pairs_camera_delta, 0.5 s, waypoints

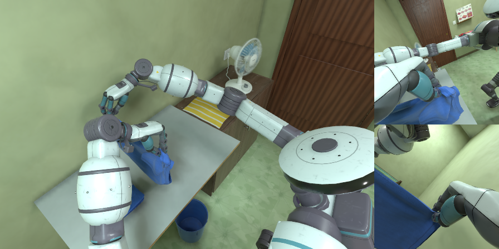R -343 -44 983, -44 82 38, -54 9 -84, 0, tips 22 45 153, 30 64 155, 6 60 154. L -95 95 836, 29 68 67, -61 67 -42, 0, tips 20 -45 154, 29 -63 155, 6 -63 154. Camera 970, 0 -73 -69

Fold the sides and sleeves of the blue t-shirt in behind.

R: position x=+22 y=+7 z=+44 rotation rx=-0.1 ry=-1.5 rz=+2.5 thumb thumb_x=+4 thumb_y=+33 thumb_z=-14 index index_x=-2 index_y=-24 index_z=-11 middle middle_x=+1 middle_y=-9 middle_z=-5 | L: position x=+23 y=+7 z=+43 rotation rx=-0.2 ry=+0.1 rz=-0.1 thumb thumb_x=+6 thumb_y=-35 thumb_z=-16 index index_x=+0 index_y=+24 index_z=-11 middle middle_x=+1 middle_y=+9 middle_z=-5
